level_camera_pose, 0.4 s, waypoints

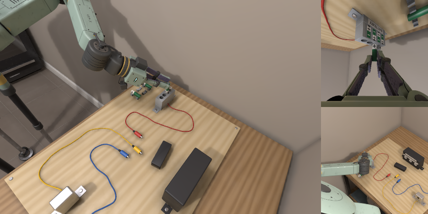R 50 429 478, 85 50 14, -17 0 99, 13. Base. Camera 530, 7 76 65, 100 -9 0
R512607370585550514483500599013 B500500500

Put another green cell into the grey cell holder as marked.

R513610369585550514483500599007
